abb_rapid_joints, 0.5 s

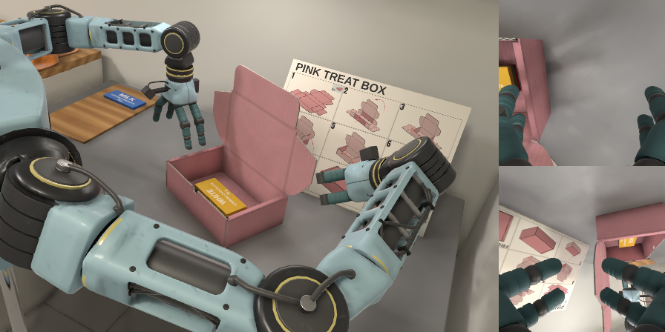R joints 68 56 -57 81 114 -74 -146, 572 -218 170, 19 71 -68, -96 27 0, 37, tips 19 -26 111, 19 26 111, -19 27 111, -19 -26 110. L joints 80 51 -76 105 85 -97 -34, 469 204 101, 0 -1 -100, -4 100 -1, 112, tips 19 75 125, 19 -76 126, -19 -75 126, -19 75 126. Torso joints 586. Base. Camera -2 -638 633, 54 65 -54, 81 -58 11
T_ROB_R: MoveAbsJ [68.2,56.0,-57.1,81.0,113.9,-74.2,-145.9], vmax, fine, tool0;
T_ROB_R: g_MoveTo 36.6;
T_ROB_R: Set_thumb [18.6,-26.3,110.6];
T_ROB_R: Set_index [18.6,26.4,110.7];
T_ROB_R: Set_middle [-18.6,26.9,111.2];
T_ROB_R: Set_ring [-18.6,-26.0,110.3];
T_ROB_L: MoveAbsJ [79.6,50.9,-76.1,105.2,85.2,-96.7,-34.3], vmax, fine, tool0;
T_ROB_L: g_MoveTo 111.7;
T_ROB_L: Set_thumb [18.7,75.4,125.2];
T_ROB_L: Set_index [18.6,-75.5,125.6];
T_ROB_L: Set_middle [-18.6,-75.5,125.5];
T_ROB_L: Set_ring [-18.6,75.2,125.9];
Set_torso [586.0];
Set_base [0.0,0.0,0.0];

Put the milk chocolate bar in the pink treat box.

T_ROB_R: MoveAbsJ [68.3,55.9,-57.1,80.9,113.9,-74.3,-145.8], vmax, fine, tool0;
T_ROB_R: g_MoveTo 36.3;
T_ROB_R: Set_thumb [18.6,-26.2,110.5];
T_ROB_R: Set_index [18.6,26.6,111.0];
T_ROB_R: Set_middle [-18.6,26.8,111.1];
T_ROB_R: Set_ring [-18.6,-26.6,110.4];
T_ROB_L: MoveAbsJ [75.9,68.5,-73.8,99.5,85.3,-93.6,-50.8], vmax, fine, tool0;
T_ROB_L: Set_thumb [18.7,75.9,125.0];
T_ROB_L: Set_index [18.6,-75.4,125.7];
T_ROB_L: Set_middle [-18.6,-75.3,125.6];
T_ROB_L: Set_ring [-18.6,75.1,126.0];
Set_base [0.0,0.1,0.0];
